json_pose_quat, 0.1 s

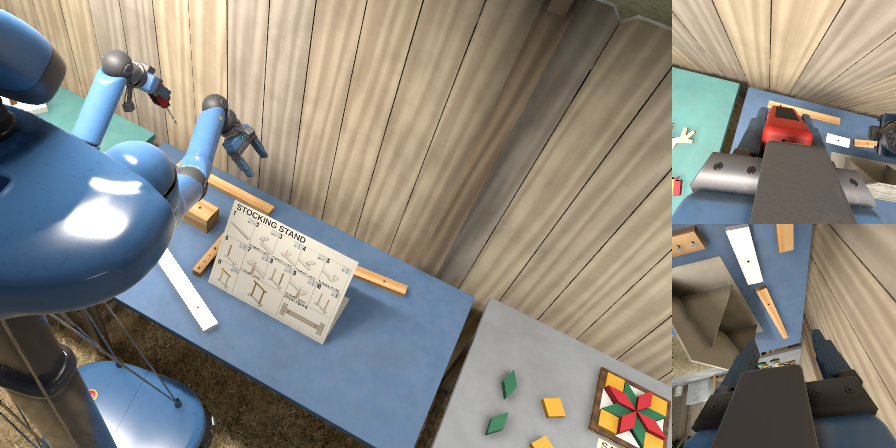R 675 -236 288, 0 -60 -80, 98 -16 11, 77. L 697 87 443, 62 -12 -78, -15 -99 3, 46. Base. Camera -498 -625 1544, 63 5 -77, 26 -95 15
{"right": {"position": [0.675, -0.236, 0.288], "rotation": [0.242, 0.733, 0.603, -0.201], "gripper": 0.077}, "left": {"position": [0.697, 0.087, 0.443], "rotation": [0.039, 0.940, -0.066, 0.332], "gripper": 0.046}, "base": [0.000, 0.000, 0.000]}

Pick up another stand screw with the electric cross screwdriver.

{"right": {"position": [0.674, -0.236, 0.276]}, "left": {"position": [0.697, 0.087, 0.431], "rotation": [0.039, 0.940, -0.066, 0.333], "gripper": 0.036}}
